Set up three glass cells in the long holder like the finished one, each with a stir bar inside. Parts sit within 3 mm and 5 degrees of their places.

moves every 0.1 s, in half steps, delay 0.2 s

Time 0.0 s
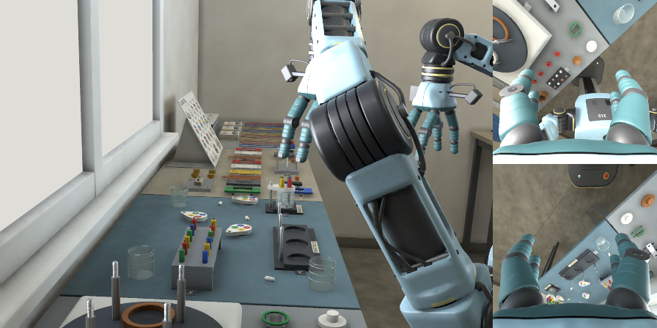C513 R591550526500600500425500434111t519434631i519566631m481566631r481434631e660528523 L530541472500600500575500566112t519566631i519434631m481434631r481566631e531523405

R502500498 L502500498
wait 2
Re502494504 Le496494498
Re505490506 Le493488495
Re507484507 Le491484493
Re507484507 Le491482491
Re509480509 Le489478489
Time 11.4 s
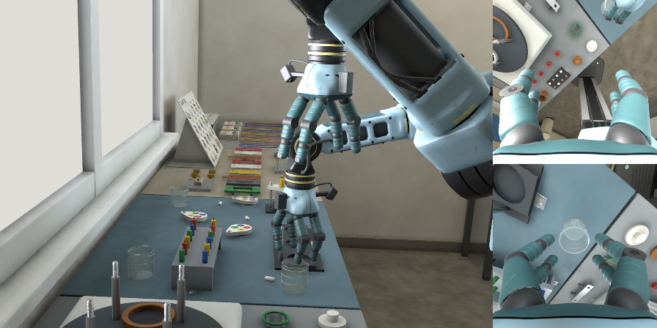C513 R527604524500600500546500411056t519463631i519536631m481536631r481464631e603533524 L529541472500600500575500566112t519566631i519434631m481434631r481566631e516480397

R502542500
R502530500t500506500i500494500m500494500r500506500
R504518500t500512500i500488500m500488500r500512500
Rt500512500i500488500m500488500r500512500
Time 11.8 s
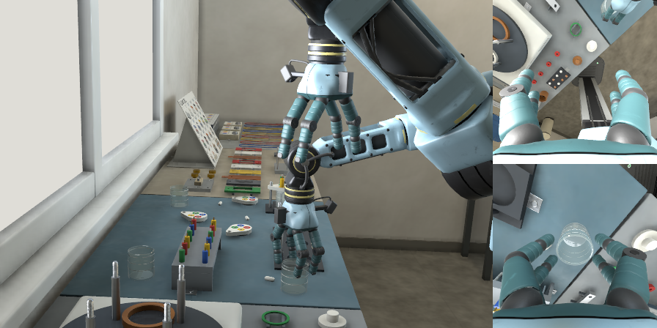C513 R528612524500600500546500411056t519463631i519536631m481536631r481464631e602537522 L529541472500600500575500566112t519566631i519434631m481434631r481566631e516480397

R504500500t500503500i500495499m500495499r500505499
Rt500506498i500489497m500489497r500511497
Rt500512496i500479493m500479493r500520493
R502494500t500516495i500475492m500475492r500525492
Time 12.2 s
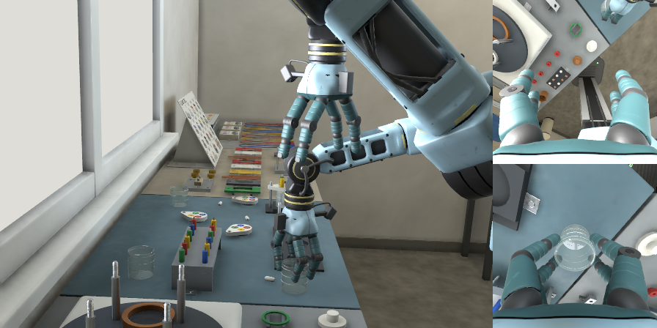C513 R528615524500600500546500411041t519472631i519529632m481529632r481471632e602538521 L529540472500600500575500566112t519566631i519434631m481434631r481566631e516480397

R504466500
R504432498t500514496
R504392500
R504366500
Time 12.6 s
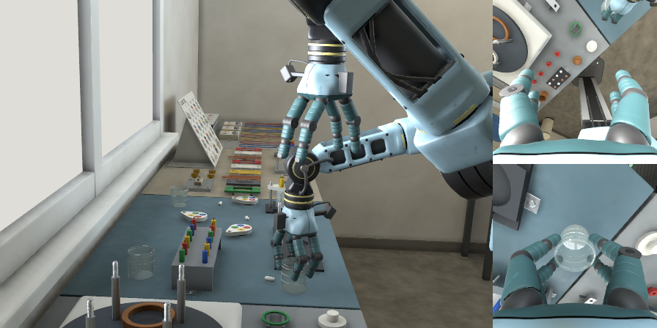C513 R528613524500600500546500411037t519473630i519527631m481527631r481473631e602538522 L529541472500600500575500566112t519566631i519434631m481434631r481566631e516480397

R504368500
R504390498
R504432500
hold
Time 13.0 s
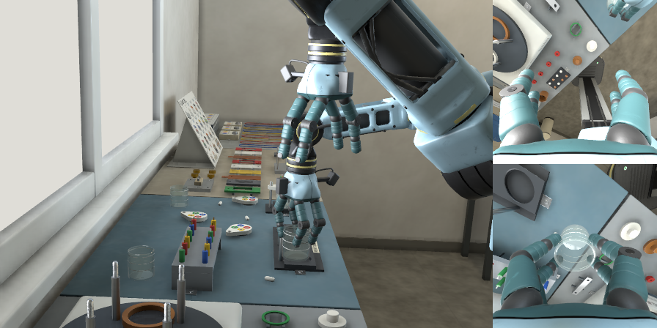C513 R528593524499600500546500411037t519473630i519527631m481527631r481473631e604527526 L529541472500600500575500566112t519566631i519434631m481434631r481566631e516480397

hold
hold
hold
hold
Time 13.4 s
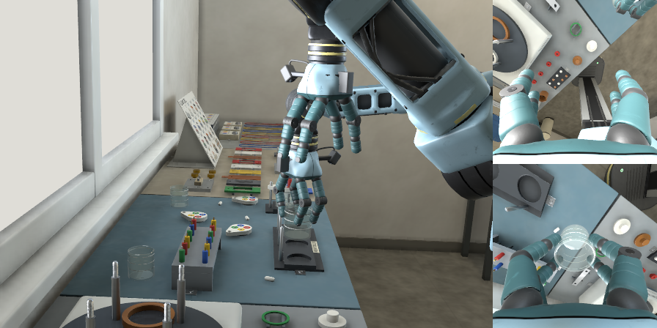C513 R528585524500600500546500411037t519473630i519527631m481527631r481473631e605523526 L529541472500600500575500566112t519566631i519434631m481434631r481566631e516480397

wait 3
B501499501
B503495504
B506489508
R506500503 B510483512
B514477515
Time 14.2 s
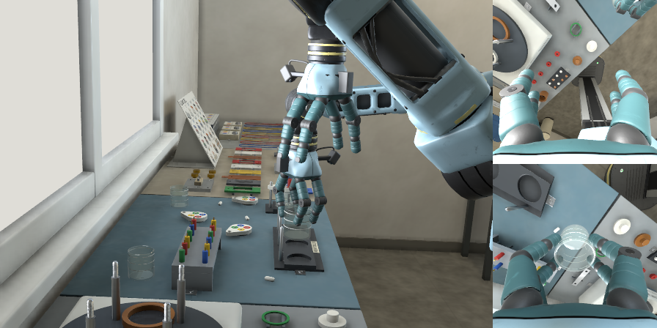C513 R527585524500600500547500412037t519473630i519527631m481527631r481473631e604523527 L529540472500600500575500566112t519566631i519434631m481434631r481566631e516480397

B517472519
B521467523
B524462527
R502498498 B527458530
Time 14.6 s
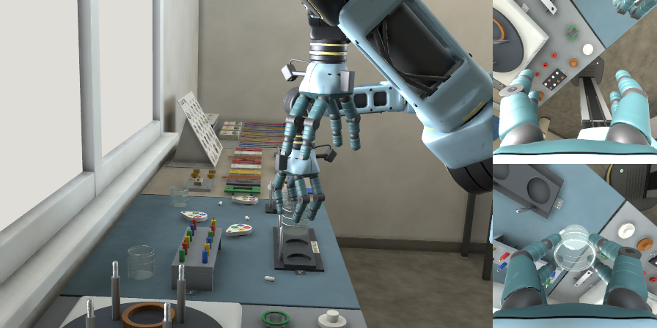C513 R527585530500600500551500414037t519473630i519527631m481527631r481473631e604523536 L531540478500600500572500569112t519566631i519434631m481434631r481566631e521480403

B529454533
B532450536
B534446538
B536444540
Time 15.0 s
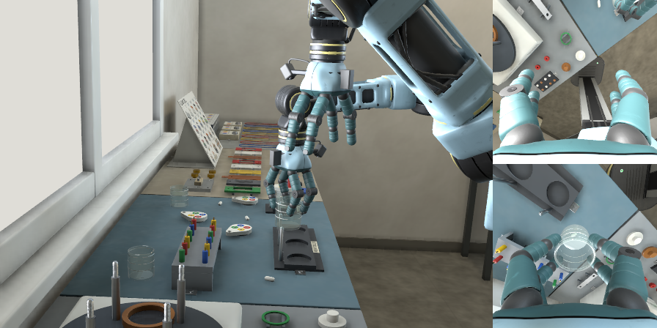C513 R524585541500600500558500418037t519473630i519527631m481527631r481473631e600523554 L532541490500600500566500575112t519566631i519434631m481434631r481566631e529480414

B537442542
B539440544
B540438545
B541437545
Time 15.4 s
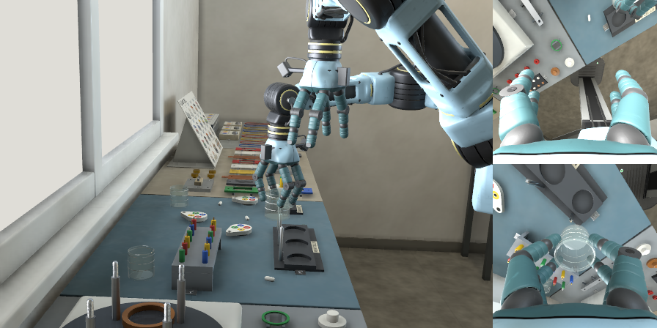C513 R518585556500600500567500426037t519473630i519527631m481527631r481473631e592523577 L533540506500600500556500583112t519566631i519434631m481434631r481566631e538480430

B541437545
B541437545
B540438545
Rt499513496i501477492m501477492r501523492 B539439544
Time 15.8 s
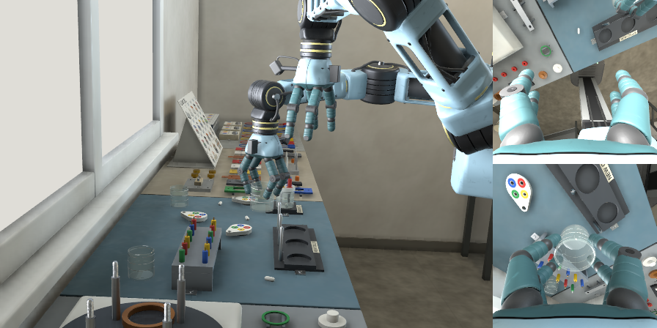C513 R510585572500600500576500435037t519473630i519527631m481527631r481473631e580523602 L531540524500600500545500589112t519566631i519434631m481434631r481566631e547480449

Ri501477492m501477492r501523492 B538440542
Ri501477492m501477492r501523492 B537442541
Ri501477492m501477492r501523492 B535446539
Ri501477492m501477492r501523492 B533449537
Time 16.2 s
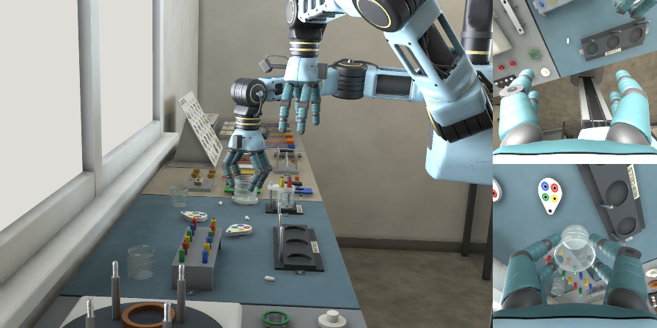C513 R500585586500600500584500446037t519473630i519527631m481527631r481473631e566523625 L527540541500600500533500594112t519566631i519434631m481434631r481566631e552480469

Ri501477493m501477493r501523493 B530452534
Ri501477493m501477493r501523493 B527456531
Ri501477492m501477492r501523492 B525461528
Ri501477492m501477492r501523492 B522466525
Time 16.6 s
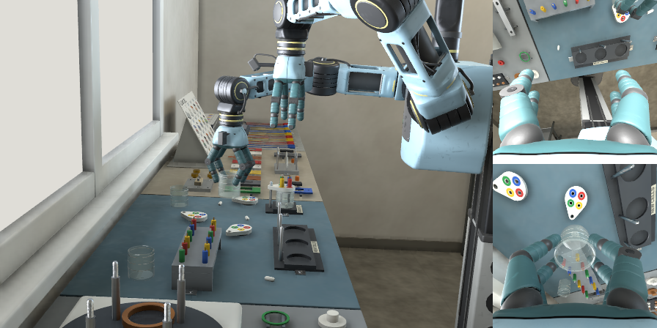C513 R490585597500600500589500455037t519473630i519527631m481527631r481473631e551523643 L522541556500600500522500597112t519566631i519434631m481434631r481566631e555480486

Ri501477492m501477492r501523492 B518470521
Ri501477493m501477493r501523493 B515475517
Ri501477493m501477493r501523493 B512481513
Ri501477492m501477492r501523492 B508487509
